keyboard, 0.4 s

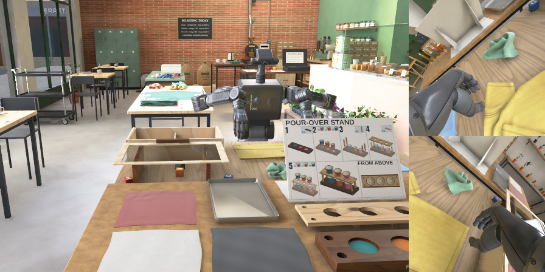R 202 473 1773, 1 100 0, 6 0 -100, 28, tips 15 26 124, 21 68 125, 4 70 125, -12 71 122, -28 73 109. L 514 473 1750, 0 100 0, -7 0 100, 31, tips 15 -24 125, 21 -70 125, 4 -70 125, -12 -71 121, -28 -73 109. Base. Camera 1391, 0 26 97, 100 0 0

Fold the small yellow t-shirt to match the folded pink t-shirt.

R> d2 f58 s22 k1 z3 L> a14 f58 s34 k1
